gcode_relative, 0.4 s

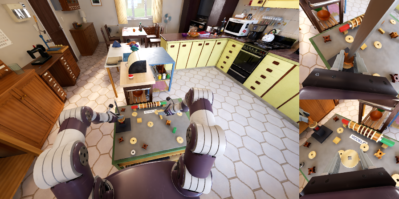R 531 -221 200, 51 50 -70, 70 -71 0, 57. L 572 133 165, 49 -52 -70, -72 -69 1, 31. Base. Camera 24 -16 875, 69 -14 -71, -19 -98 0

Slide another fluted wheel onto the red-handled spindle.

T1 G91 G1 X7.9 Y88.3 Z54.9 A0.1 B-0.1 C12.8 S49.6
T2 G91 G1 X0.5 Y-0.2 Z-7.3 A-0.1 B0.2 C-0.1 S70.9
